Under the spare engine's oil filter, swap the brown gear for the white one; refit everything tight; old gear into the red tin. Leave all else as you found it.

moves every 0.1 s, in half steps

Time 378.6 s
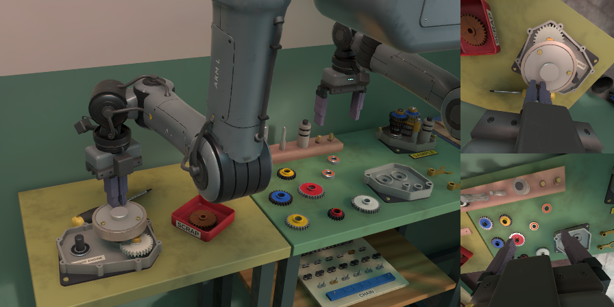C529 R569632532500600500591500541094e609586452 L447648458500600500424500435008e501586398

L500500500500586500500
L500500500500604500500
L500500500500608500500
L500500500500610500500
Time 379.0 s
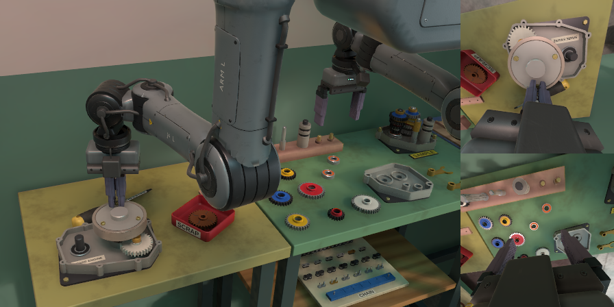C529 R569632532500600500591500541094e610586452 L447648458500600500400500502008e503586394

L500500500500610500500
L500500500500608500500
L500500500500608500500
L500500500500608500500
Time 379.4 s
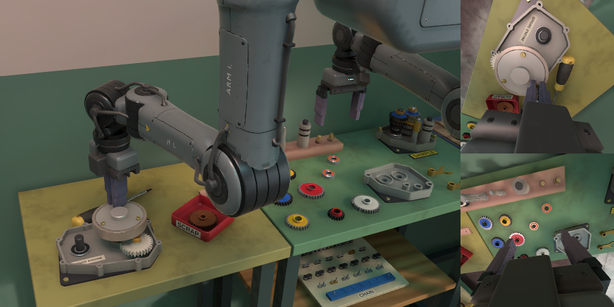C529 R569632532500600500591500541094e610586452 L447648458500600500435500576008e506586391

L500500500500608500500
L500500500500608500500
L500500500502608501500
L499500502502608501500
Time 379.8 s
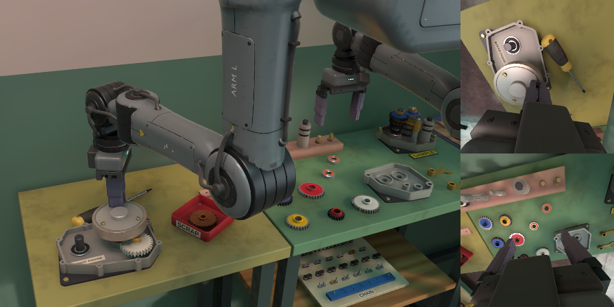C529 R569632532500600500591500541094e609586452 L447648458500600500512500599008e508586390

L499500502500608500500
L499500502500608500500
L499500502500608500500
L499500502500608500500
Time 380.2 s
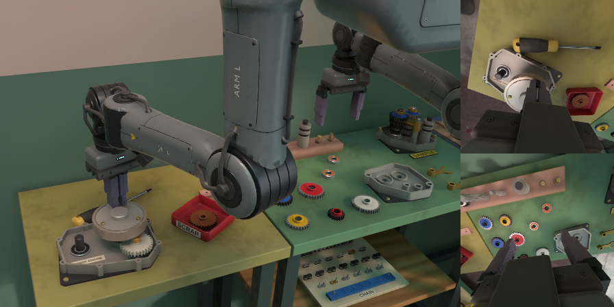C529 R569632532500600500591500541094e609586452 L447648458500600500581500559008e508586391

L499500502502608501500
L499500502502608501500
L500500503500608500500
L499500502500608500500
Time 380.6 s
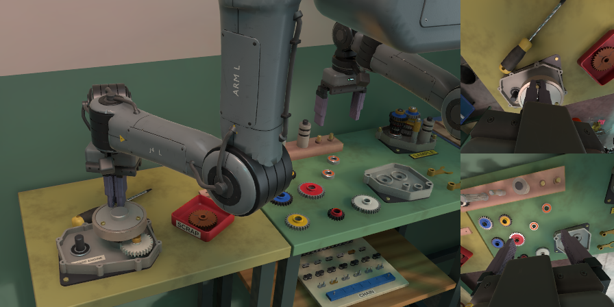C529 R569632532500600500591500541094e610586452 L447648457500600500599500490008e506586393

L499500502500608500500
L502500501502608501500
L502500501502608501500
L502500501500608500500
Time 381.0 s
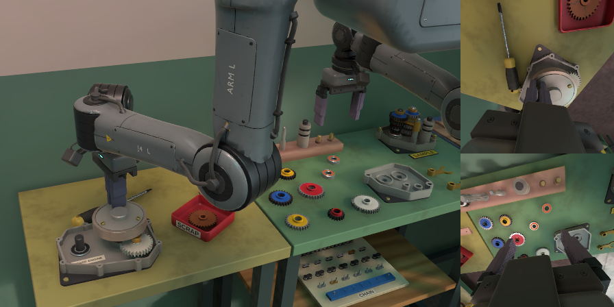C529 R569632532500600500591500541094e609586452 L447648458500600500560500420008e503586396

L500500500500608500500
L500500500500608500500e491500506
L502500501500608500500e500500500
L502500501500608500500e501500498
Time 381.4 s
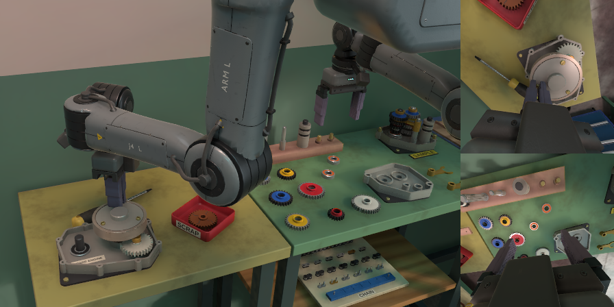C529 R569632532500600500591500541094e610586452 L447648458500600500472500404008e500586398

L500500500500608500500e503500500
L500500500500608500500e503500500
L500500500500610500500e499500502
L500500500500608500500
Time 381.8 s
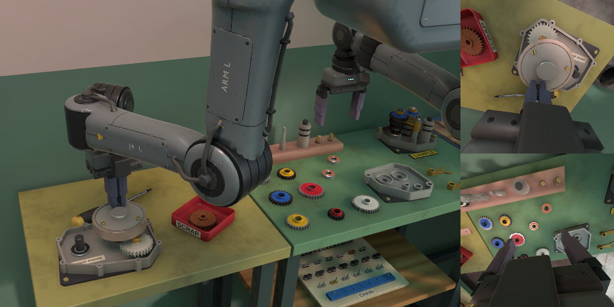C529 R569632532500600500591500541094e610586452 L447648458500600500416500446008e500586398

L500500500500600500510e489500505
L500500500500564500507
hold
hold
